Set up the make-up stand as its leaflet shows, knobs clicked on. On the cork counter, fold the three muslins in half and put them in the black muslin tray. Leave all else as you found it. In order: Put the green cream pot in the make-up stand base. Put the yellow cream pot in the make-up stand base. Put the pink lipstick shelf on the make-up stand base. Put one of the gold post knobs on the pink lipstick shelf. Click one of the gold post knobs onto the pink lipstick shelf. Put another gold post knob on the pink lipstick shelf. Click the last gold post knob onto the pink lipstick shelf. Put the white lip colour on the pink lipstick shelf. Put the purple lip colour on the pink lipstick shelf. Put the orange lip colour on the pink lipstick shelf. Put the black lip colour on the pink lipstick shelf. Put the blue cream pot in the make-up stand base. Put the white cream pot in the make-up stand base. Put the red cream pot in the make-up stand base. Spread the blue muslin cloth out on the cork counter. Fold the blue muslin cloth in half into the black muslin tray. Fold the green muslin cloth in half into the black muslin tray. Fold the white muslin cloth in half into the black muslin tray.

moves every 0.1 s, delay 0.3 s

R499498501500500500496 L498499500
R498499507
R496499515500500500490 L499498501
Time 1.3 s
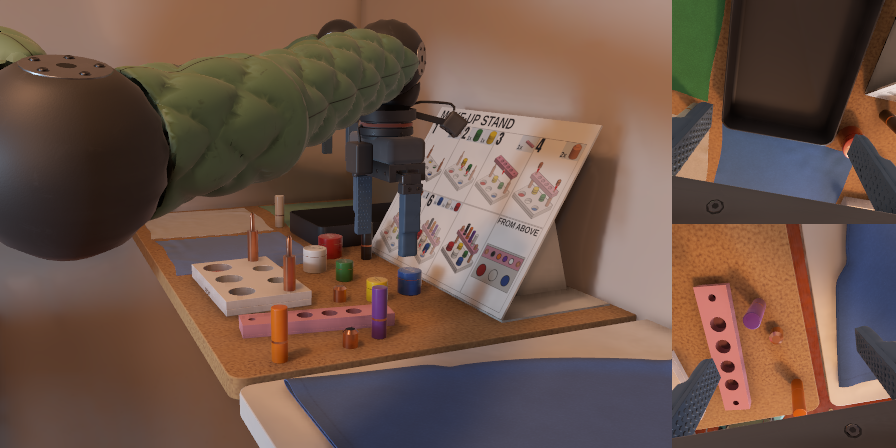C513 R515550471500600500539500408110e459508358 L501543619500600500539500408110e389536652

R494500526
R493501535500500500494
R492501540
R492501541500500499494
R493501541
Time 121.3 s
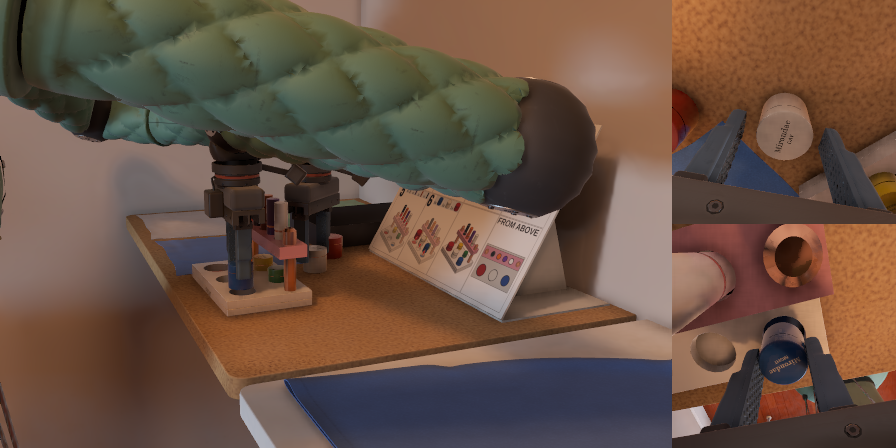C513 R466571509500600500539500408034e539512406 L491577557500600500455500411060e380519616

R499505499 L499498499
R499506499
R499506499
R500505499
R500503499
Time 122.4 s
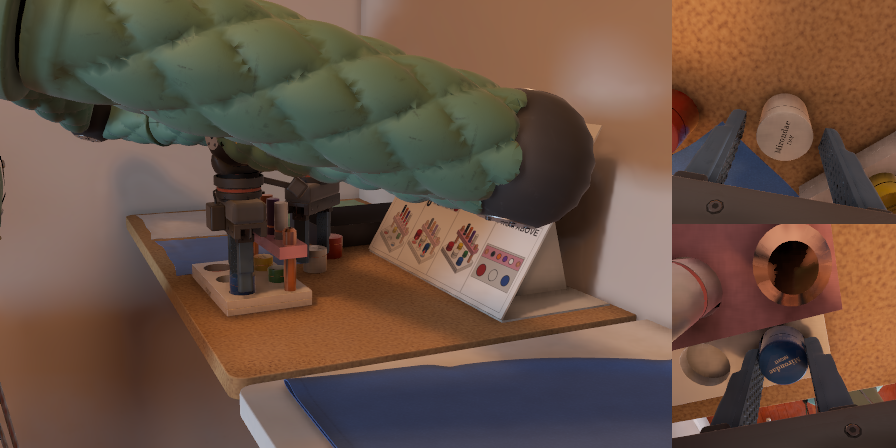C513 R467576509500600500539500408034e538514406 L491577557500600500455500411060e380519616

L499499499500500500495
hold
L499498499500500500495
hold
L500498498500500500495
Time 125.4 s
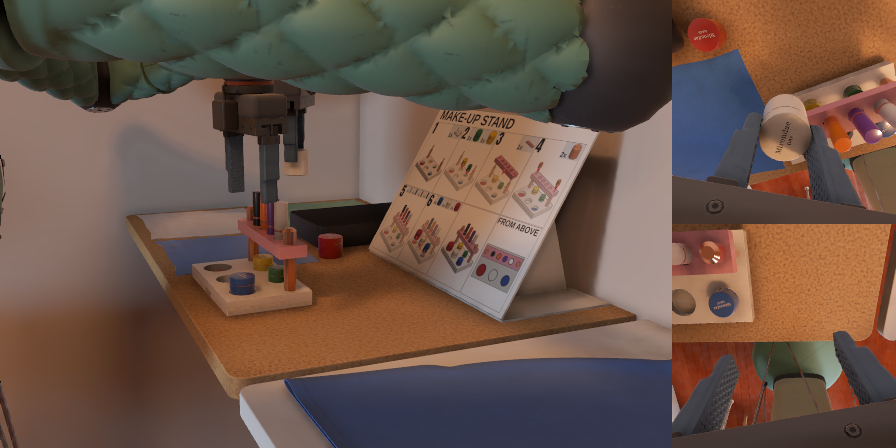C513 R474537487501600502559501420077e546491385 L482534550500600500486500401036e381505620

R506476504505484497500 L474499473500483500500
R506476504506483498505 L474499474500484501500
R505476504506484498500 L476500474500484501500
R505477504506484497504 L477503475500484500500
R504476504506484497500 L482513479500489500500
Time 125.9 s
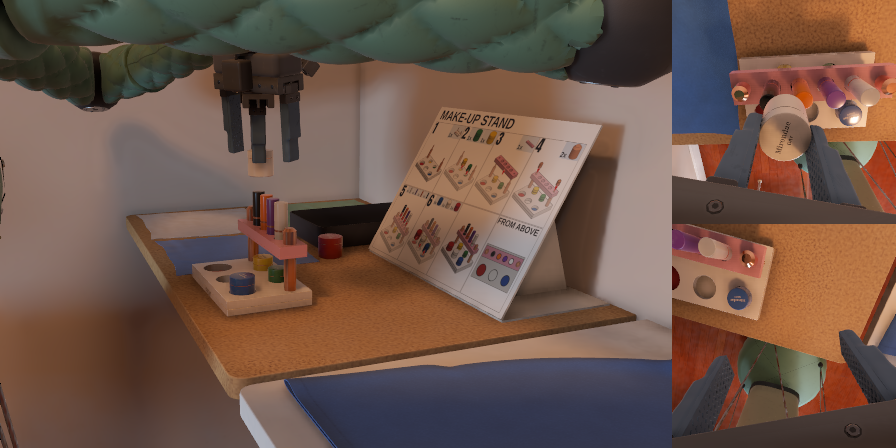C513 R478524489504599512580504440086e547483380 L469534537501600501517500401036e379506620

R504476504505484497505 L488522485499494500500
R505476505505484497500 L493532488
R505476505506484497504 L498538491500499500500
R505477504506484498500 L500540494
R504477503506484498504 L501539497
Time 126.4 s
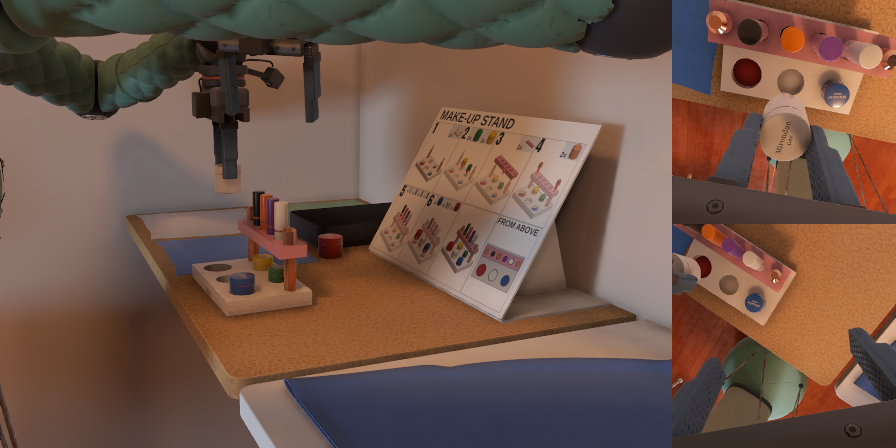C513 R481512492503597523595505468100e547479376 L459540526500600500539500408036e379510619

R504478503505485497500 L501538498
R503480503505487497500 L501534499e494511497
R502484502504490498500 L500525500
R501488501503492499500 L500517499
R500493500 L500508499
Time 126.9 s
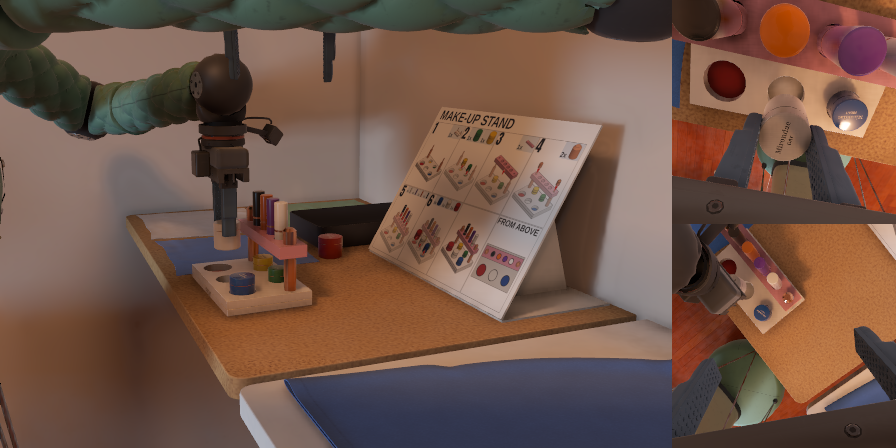C513 R483500495499594533600502497108e547476372 L459561524499600500539500408036e376520617

R500497499
hold
hold
L500499498500500500508
L500501498
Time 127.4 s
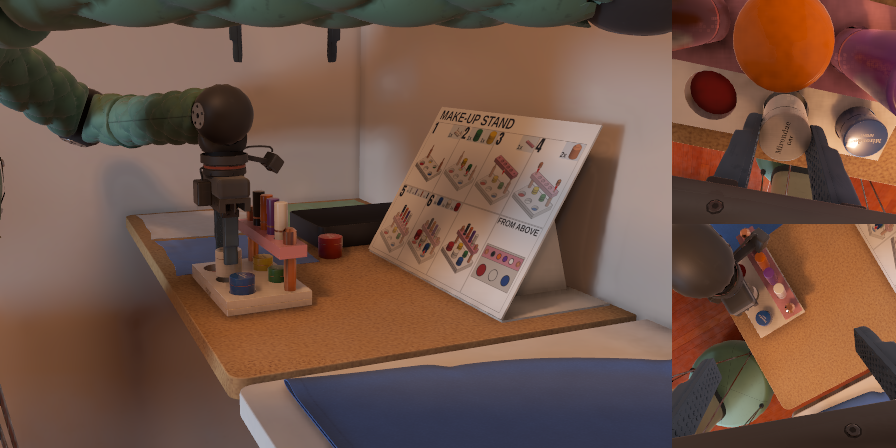C513 R484495496497593537600500509108e547475371 L459570524500600500539500408036e374522616

L500502498
L500503499
L500504499
L499505499
L499505499
L499505499
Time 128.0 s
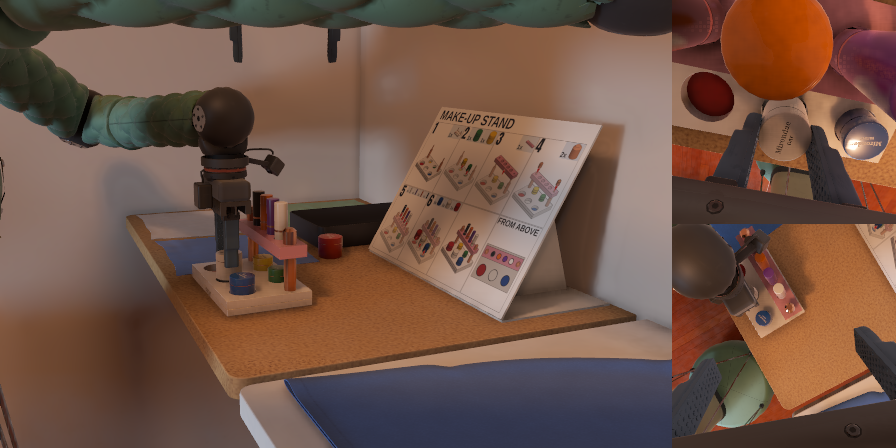C513 R484495496497593537600500509108e547475371 L460571524500600500539500408037e374523616

hold
L500500498
hold
hold
L499499499500500500516
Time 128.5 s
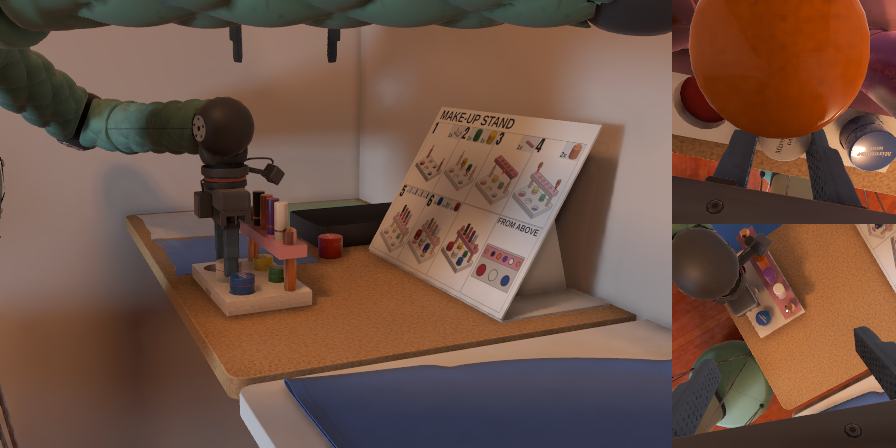C513 R484495496497593537600500509108e547475371 L459574524500600500539500408037e374524615

hold
hold
hold
hold
hold
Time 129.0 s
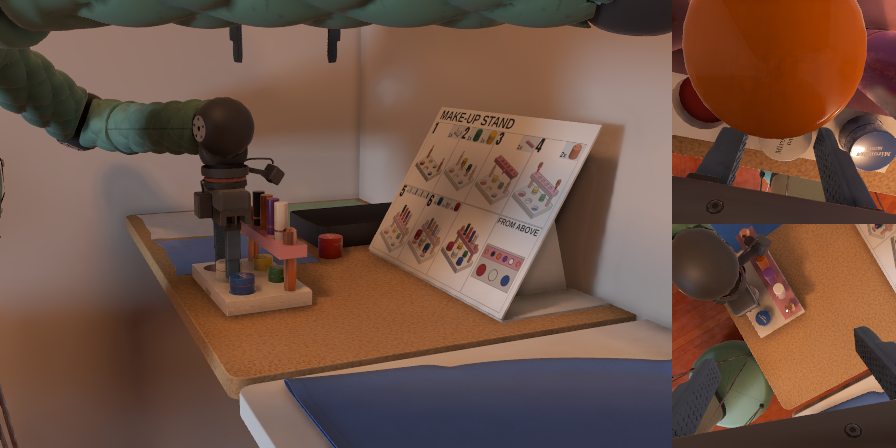C513 R484495496497593537600500509108e547475371 L459575524500600500539500408053e374524615

L499488499
L498476499
L498465498
L498459499
L497455502
L497455505501500500503
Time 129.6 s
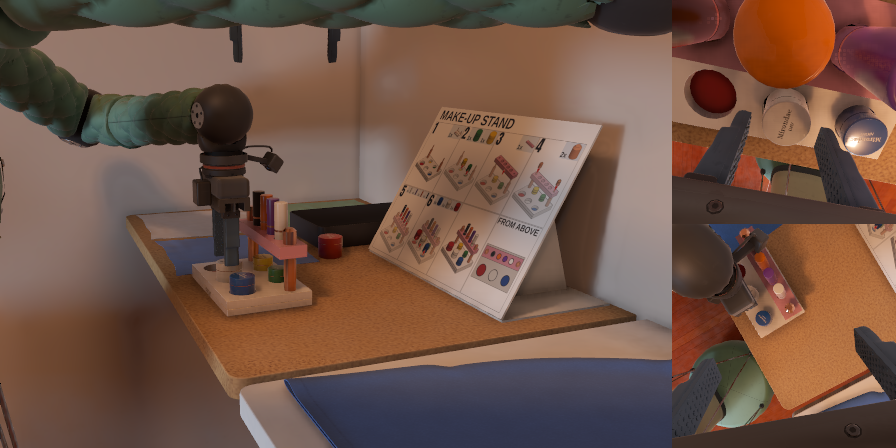C513 R484495496497593537600500509108e547475371 L459568524500600500539500408053e374522616

L498457508e503478507
L500462512500499500505
L509474519500496500500
L518486527500492500500
L523495532500489500500
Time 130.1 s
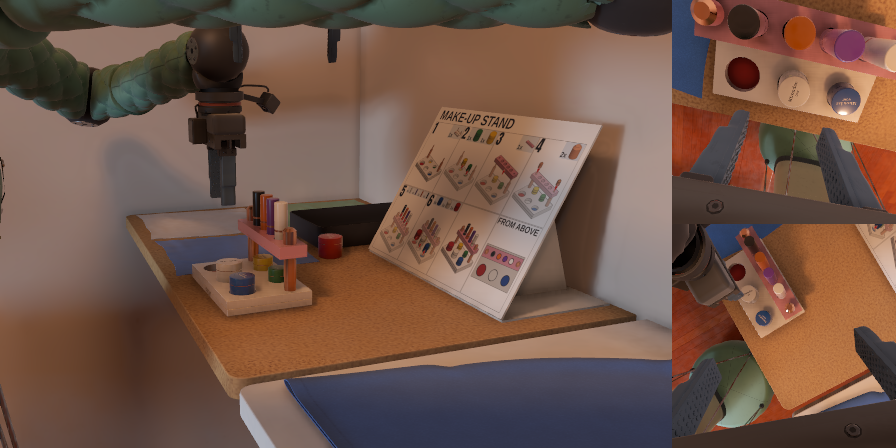C513 R484495496497593537600500509108e547475371 L458545527500600501539500408058e376513619

L525500533500489500500
L527502534500489500500
L527503534500489500503
L526506533501489500500
L526510533501490500500
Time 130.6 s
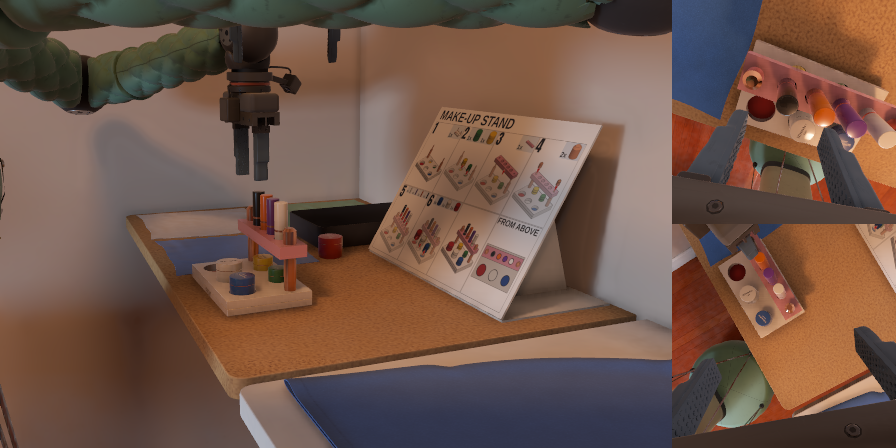C513 R484495496497593537600500509108e547475371 L469541543500600500554500416058e373507621

L525514531501491500500
L525517530501491499500
L525518530500491499500e510506497
L525517530500492499500e512505497
L523515529501492499500
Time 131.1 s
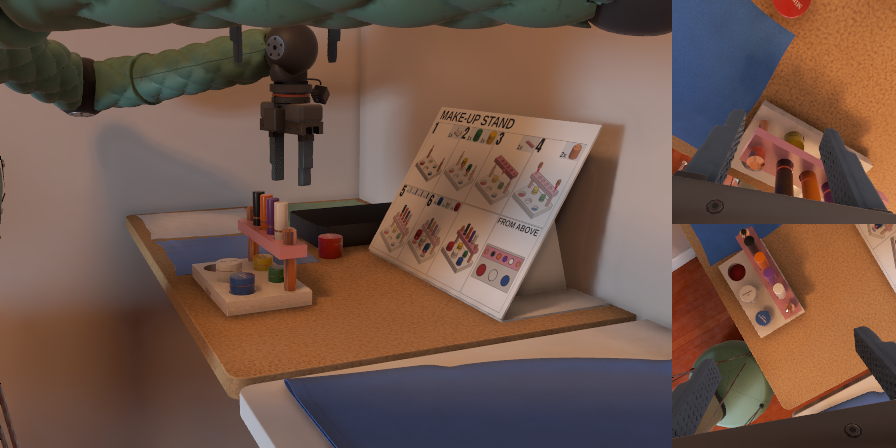C513 R484495496497593537600500509108e547475370 L483547561499600500569501427061e373508620

L520513525501493500500
L516510519501495500500
L512507513501496499500
L505502506
hold
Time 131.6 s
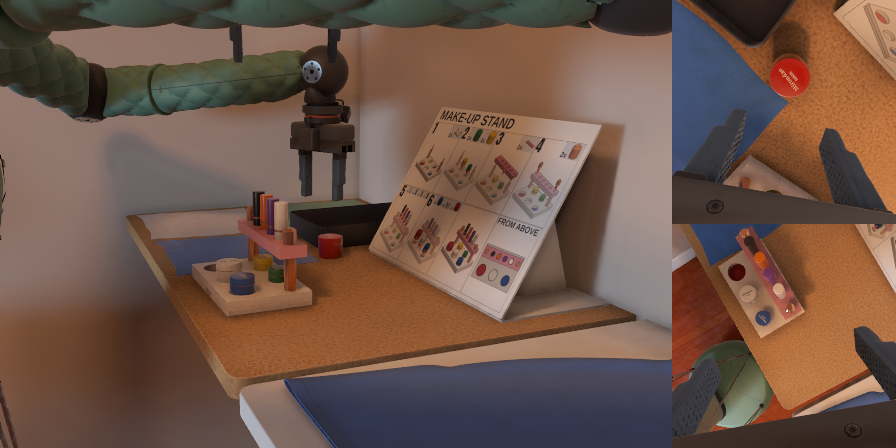C513 R484495496497593537600500509108e547475370 L495556577499600500578501438061e376510619

L499498499500500500500
hold
L500500498
L500505498
L499513499
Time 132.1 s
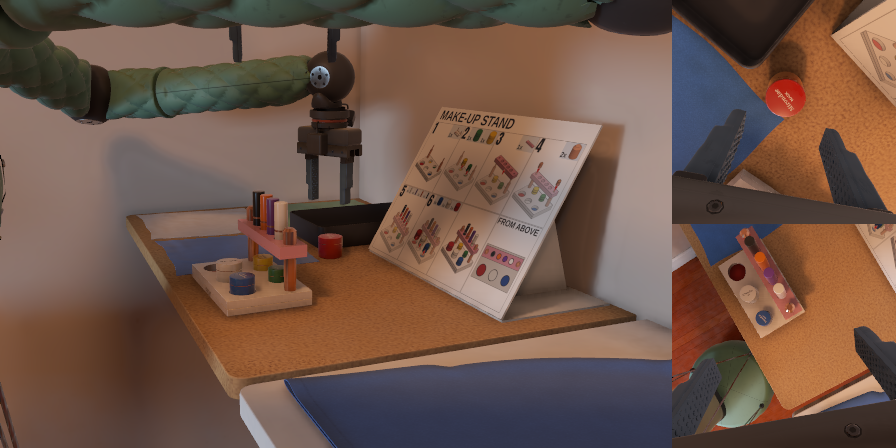C513 R484495496497593537600500509108e547475370 L497558580500600500580500440061e378511619

L499521499
L499527498
L499529498
L500529499
L500521499
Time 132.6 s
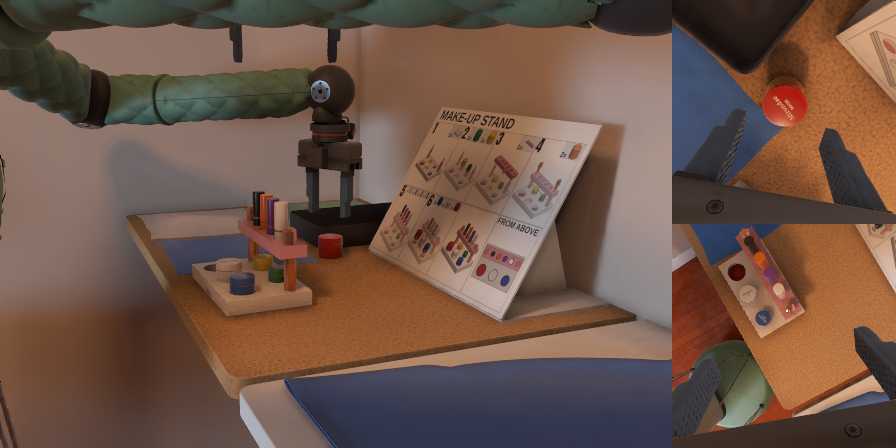C513 R484495496497593537600500509108e547475370 L497565580500600500580500440061e377514619

L499513498
L499505498
hold
L500498499
hold
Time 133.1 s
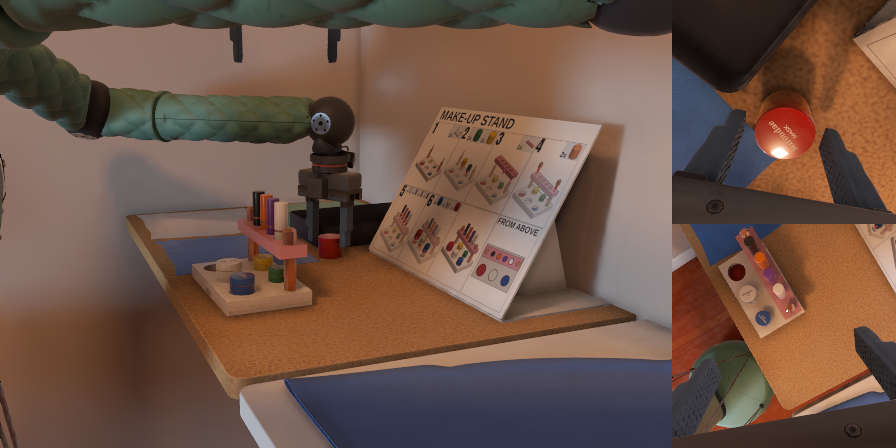C513 R484495496497593537600500509108e547475370 L497577579499600500580500440061e377518617

L500498499500500500497
hold
L499498499500500500497
hold
L499498499500500500497
hold
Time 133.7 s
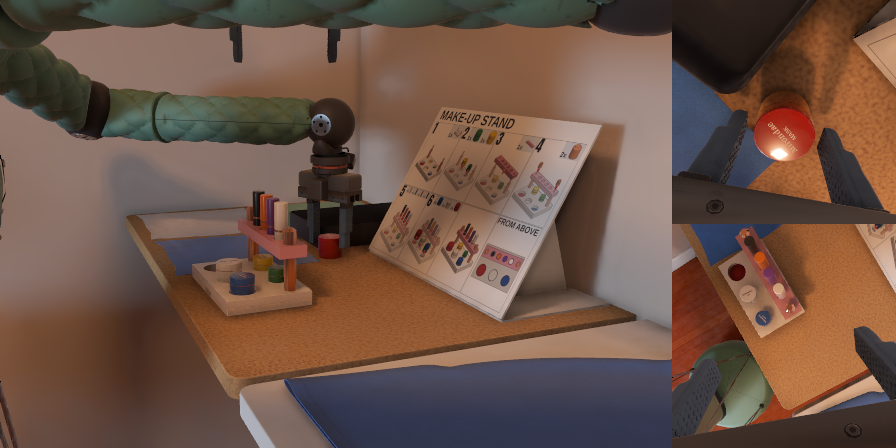C513 R484495496497593537600500509108e547475370 L497578579500600500580500440055e377519617

L500498499500500500497
hold
L500499499501500500497
hold
L499498498500500500497
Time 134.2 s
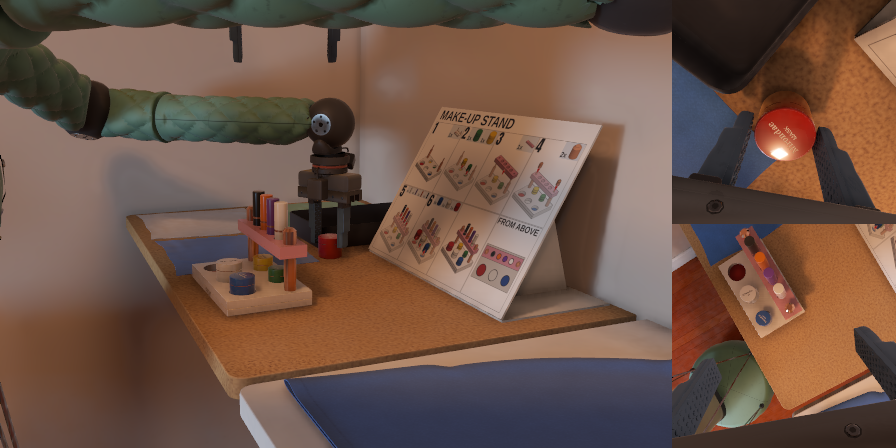C513 R484495496497593537600500509108e547475370 L497577580499600500580500440049e377519617

hold
L499498499500500500497
hold
hold
hold
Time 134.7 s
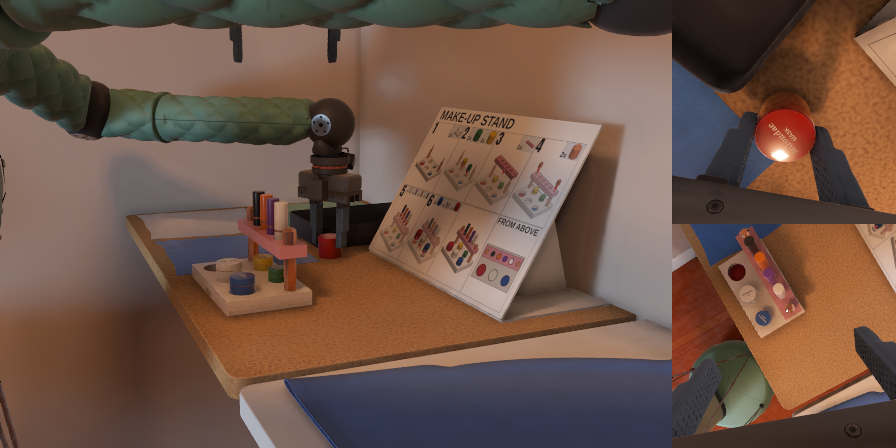C513 R484495496497593537600500509108e547475370 L497578579499600500580501440043e377519617

L500488499e505496501
L500477499
L498467499
L493462498500501500500
L484466497500505500500
L475475495500510500500
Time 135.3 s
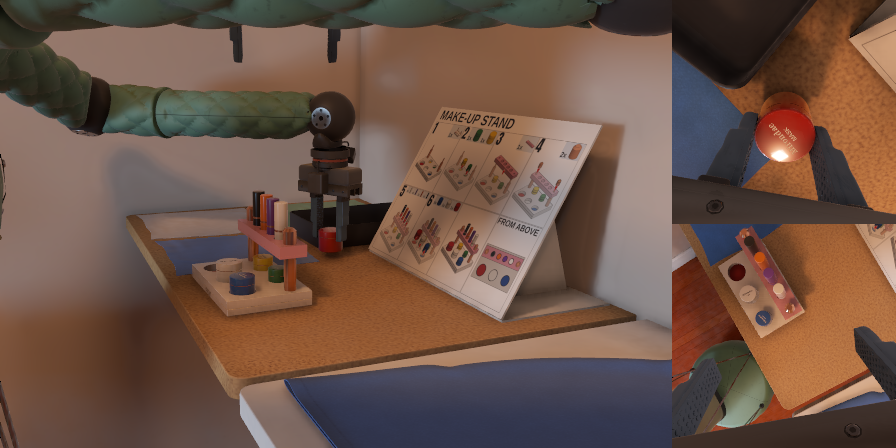C513 R484495496497593537600500509108e547475370 L497573580499600500580501440042e377516618

L467481494500513500500
L461485494500514500500
L459487493500515500500
L459489492500515500500
L459492489500513500500
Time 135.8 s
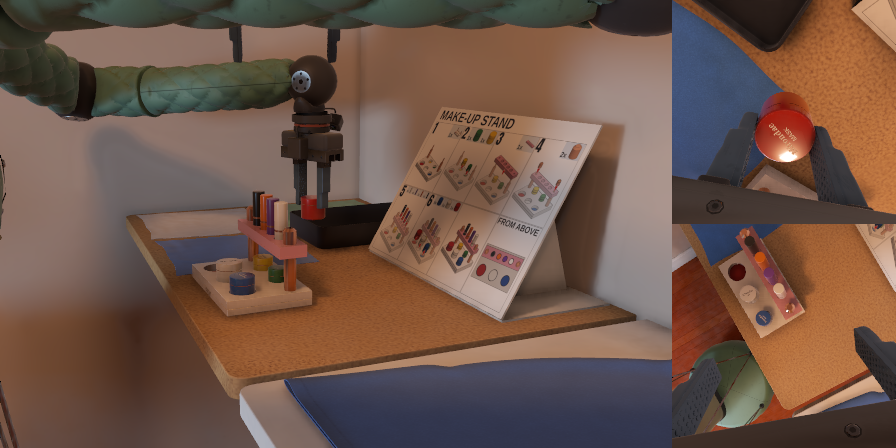C513 R484495496497593537600500509108e547475370 L488559578500600500572500430042e369509620

L460495486500510501500
L460497483500508501500
L460499481500508500500
L461500481500507500500
L462501479499507500500
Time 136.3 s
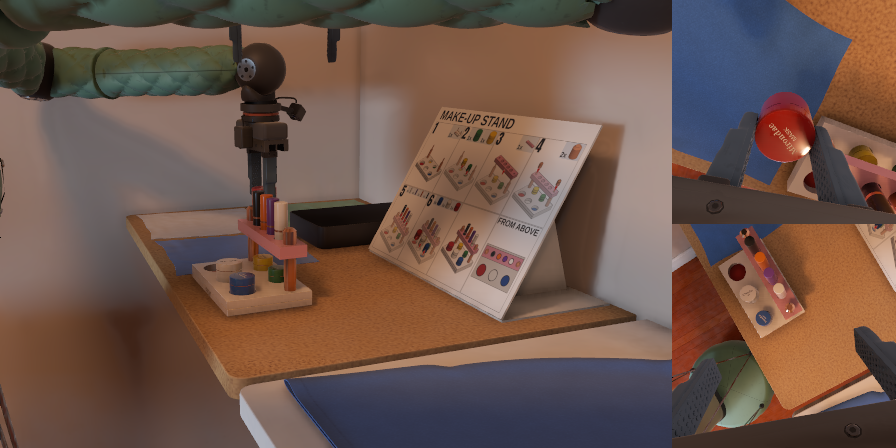C513 R484495496497593537600500509108e547475370 L466554573500600501553501415042e350500622

L471502476499506500500
L482504472500504501500e502501501
L497506467500502501500
L509508463
L515510461
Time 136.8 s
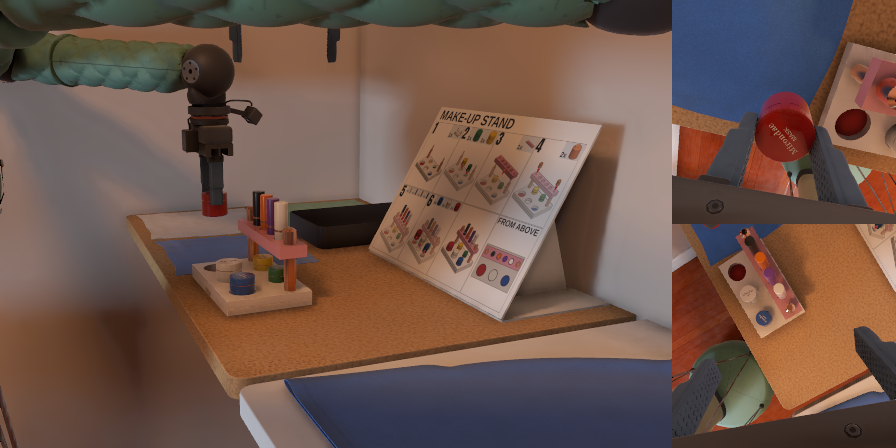C513 R484495496497593537600500509108e547476370 L447555563501600500541500409042e335492621

L516512461
L511515471
R498498498 L506519482
L502518492
L500516496
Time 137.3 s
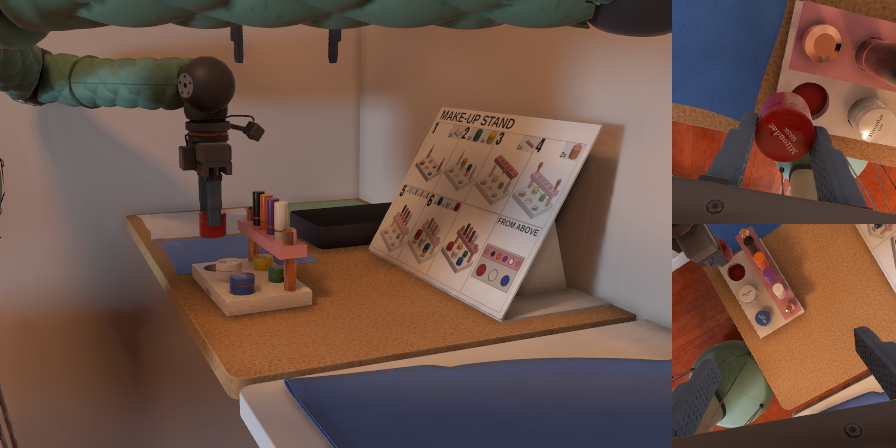C513 R485496496497593537600500509108e547476370 L451561544500600500539500408042e351505621

L499508499
hold
hold
hold
L500499499
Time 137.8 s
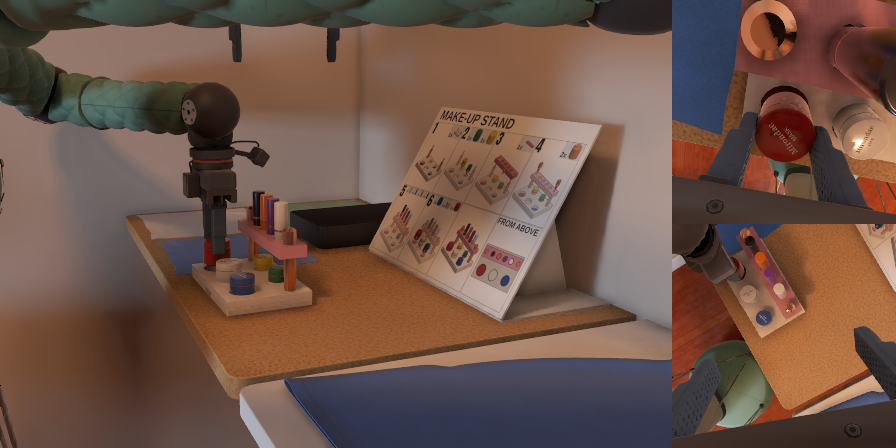C513 R484495496497593537600500509108e547475370 L452570539500600500539500408042e356511620

L500501500
L500502500
L500502499
L500504498
L500505498
L499506499
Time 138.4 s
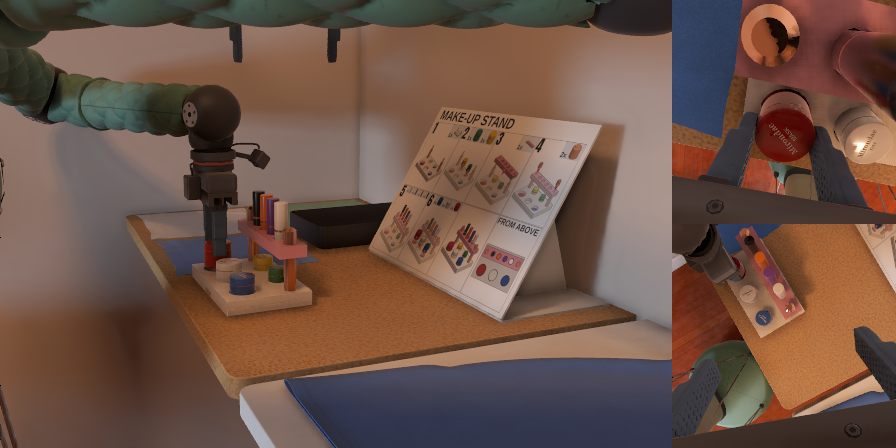C513 R484495496497593537600500509108e547475370 L452571540500600500539500408042e356512620

L499505499
L499503499
hold
hold
hold
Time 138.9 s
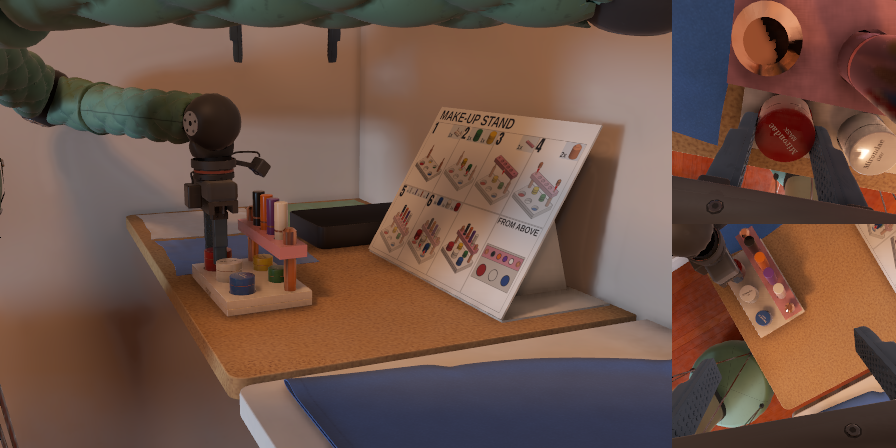C513 R484495496497593537600500509108e547475370 L453574540500600500539500408042e356513619

L499498499500500500514
hold
hold
L500499498
hold
hold
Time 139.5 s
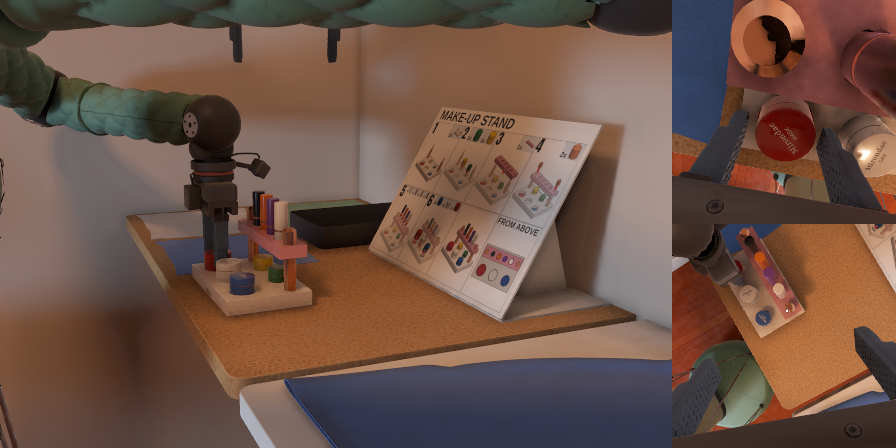C513 R484495496497593537600500509108e547475370 L452575540500600500539500408056e355513619

hold
R500501503500504501500 L499491499
R500504508499509502497 L498482499
R500507513499513502500 L498474499
R501508515499517503496 L497470499
R501509516499518503500e500499521 L496470502
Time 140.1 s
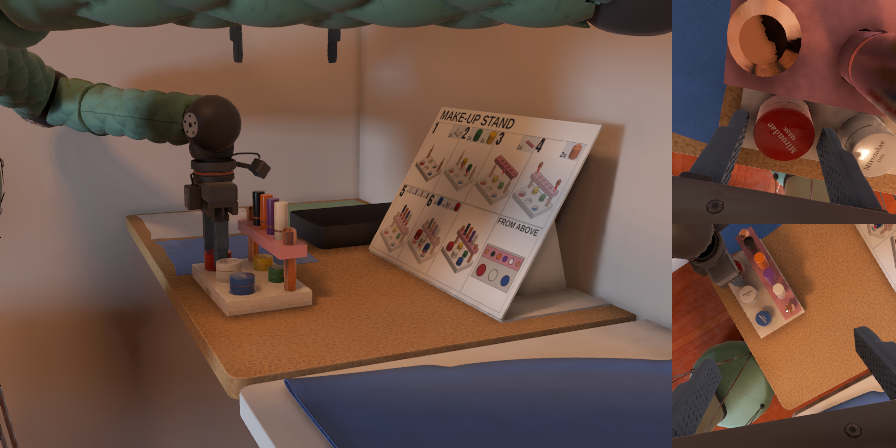C513 R484496496497593537600501507108e547476371 L452574540500600500539500408056e356513619

R501509516498518503496 L495473506501501500500
R501509516498518503500 L493479514501505500500
R501509517499519503497 L491484520500508500497
R500509517499518503500 L490489525500509500500
R501509517499518503497 L489491528500509500500
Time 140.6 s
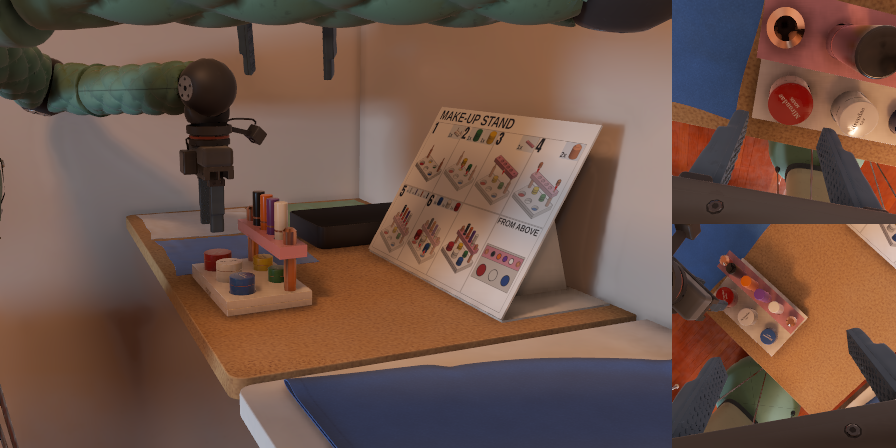C513 R485501505503594534597506477098e547475381 L451560541500600500539500408056e354507621

R501509516499518503500 L489491529500509500500
R501509516499518503496 L489491528500509500500
R501509516499519504500 L489492528500509500500
R501509516499519504497 L490492528500509500500
R501509516499518503500 L492493526501510500500
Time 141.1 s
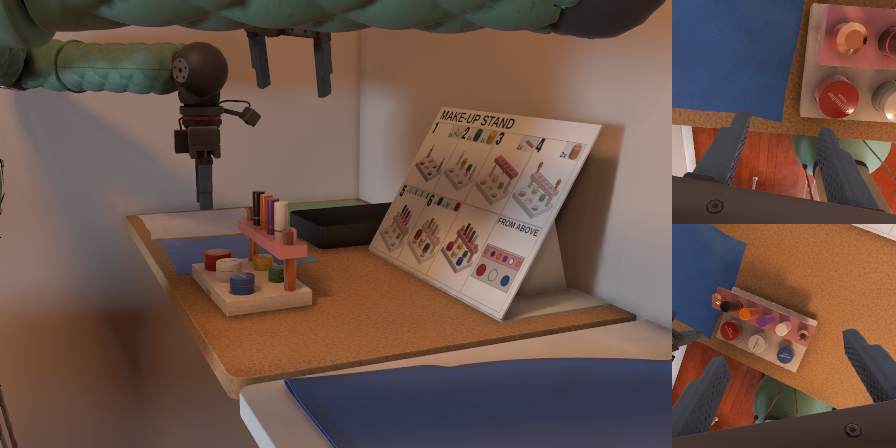C513 R486507515508595530583510446092e546476393 L446554555500600500524500403053e339494621

R500509516499517503497 L495495523500510500497
R501509516499518503500 L499497522500511500500
R501509516499518503496 L503498522500512500500
R501509516499518503500 L506500520501513500500
R500509516499518503497 L509501519501513500500
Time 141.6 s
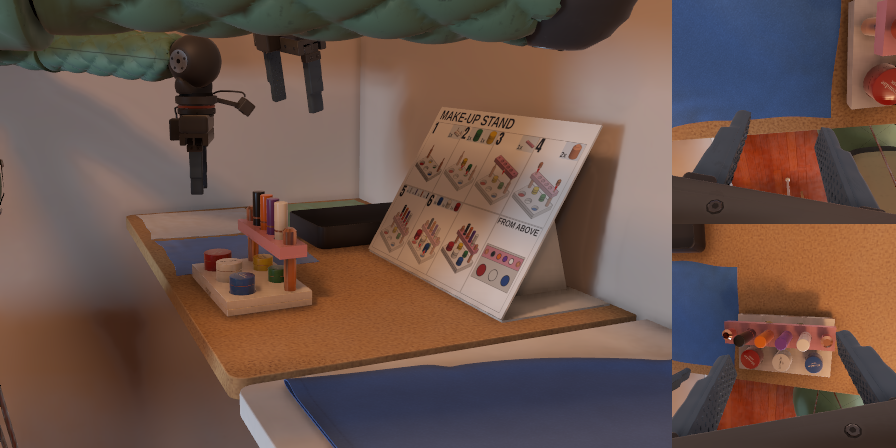C513 R487512524511597524559513420082e544478404 L441551570500600500506500400053e326483619

R500509516498518503500 L510501518500513500500
R500509517498518504496 L510501518500513499500
R500509517499518504500 L510501518500513499500
R500509516499518503497 L509501517501513500500
R499509516499519503500 L510501517501513500500
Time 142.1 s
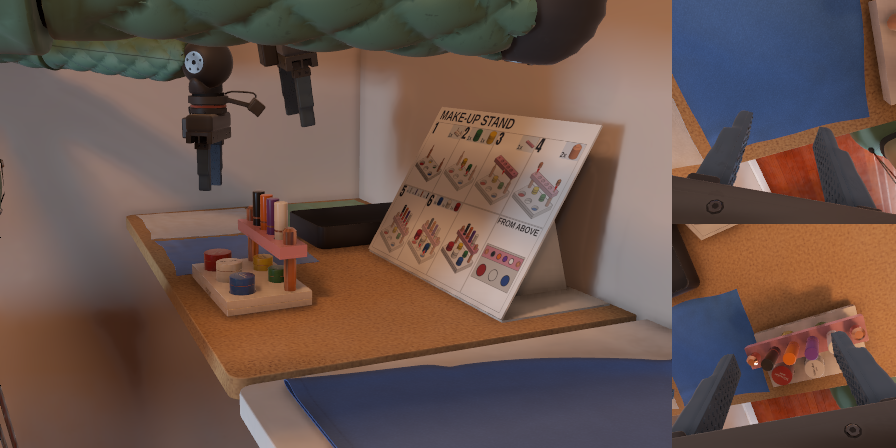C513 R487518534512598517528513405075e542481416 L445552581499600500482500402050e325483619

R500508516499518503497 L510502517500512500497
R500508516499518503500 L509502517500513500500
R500509516499518503496 L509501517500513500500
R499509517499518503500 L510501517501513499500e511506502
R499509516499518503497 L510501517501513499500e511505502
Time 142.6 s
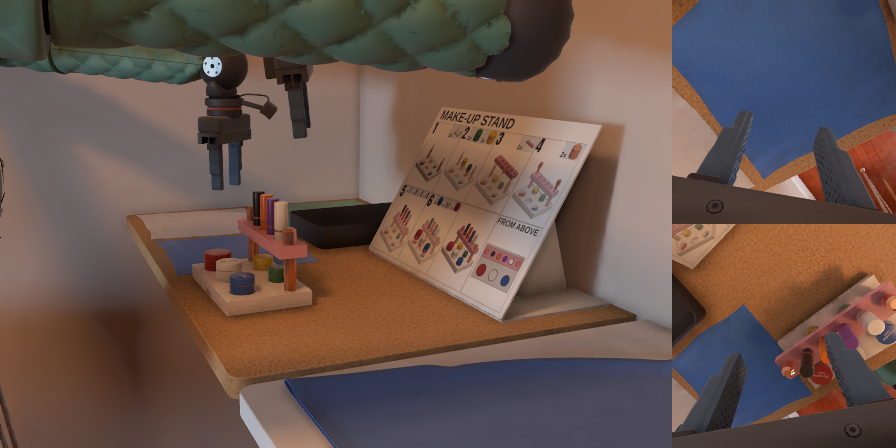C513 R487524544510599510494511401065e538485426 L450553592500600500459500409048e328485620

R499509516499518503500 L510500518500513500500
R500509516499518503497 L509501517500513500500
R500509517499518503500 L510502517501513500500
R499510519499519503496 L510501518501513500497
R499513519499518503500 L509501517500513500497
